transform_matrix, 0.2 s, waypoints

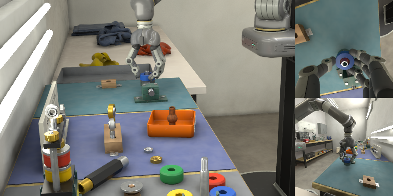R 606 129 932, 0 0 -100, -93 36 0, 51, tips 0 -35 175, 30 24 177, 0 39 178, -30 24 177. Camera 839 1959 1399, -12 -95 -29, -99 14 -3
matrix: -0.356 -0.934 -0.004 0.606 -0.934 0.356 0.003 0.129 -0.001 0.004 -1.000 0.932; gripper: 0.051; thumb: 0.000 -0.035 0.175; index: 0.030 0.024 0.177; middle: 0.000 0.039 0.178; ring: -0.030 0.024 0.177

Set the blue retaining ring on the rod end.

matrix: -0.340 -0.941 -0.004 0.605 -0.941 0.340 0.002 0.129 -0.001 0.004 -1.000 0.930; gripper: 0.050; thumb: 0.000 -0.036 0.175; index: 0.030 0.025 0.177; middle: 0.000 0.040 0.178; ring: -0.030 0.025 0.177
